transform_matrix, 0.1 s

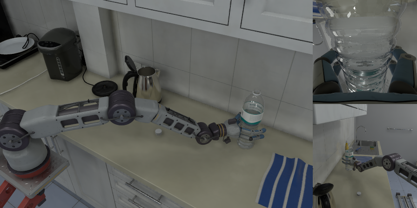R 935 -750 119, 71 -70 -1, 70 71 1, 99, tips 19 -57 147, 18 57 147, -18 57 147, -18 -57 146. Camera -63 -924 983, 64 46 -62, 56 -83 -4
matrix: -0.004 0.702 0.712 0.935 0.013 0.712 -0.702 -0.750 -1.000 0.006 -0.012 0.119; gripper: 0.099; thumb: 0.019 -0.057 0.147; index: 0.018 0.057 0.147; middle: -0.018 0.057 0.147; ring: -0.018 -0.057 0.146

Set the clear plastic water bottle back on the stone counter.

matrix: -0.005 0.702 0.712 0.914 0.013 0.712 -0.702 -0.729 -1.000 0.006 -0.013 0.120; gripper: 0.117; thumb: 0.019 -0.068 0.147; index: 0.018 0.068 0.147; middle: -0.018 0.068 0.147; ring: -0.018 -0.068 0.146
